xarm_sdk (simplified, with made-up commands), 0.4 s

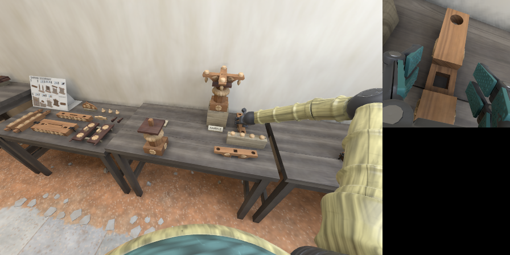R 904 -559 39, 68 -23 -70, -33 -94 -1, 74. Base. Head -11 41. Camera 133 -17 737, 74 -14 -66, -19 -98 0
arm.set_servo_cartesian([904.0, -558.6, 39.4, -179.4, -45.9, -19.8])
arm.set_gripper_position(563)
base.move(0.0, 0.0, 0.0)
head.move(-10.7, 41.3)

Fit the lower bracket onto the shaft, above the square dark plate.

arm.set_servo_cartesian([909.8, -560.2, 25.7, -179.4, -46.0, -19.8])
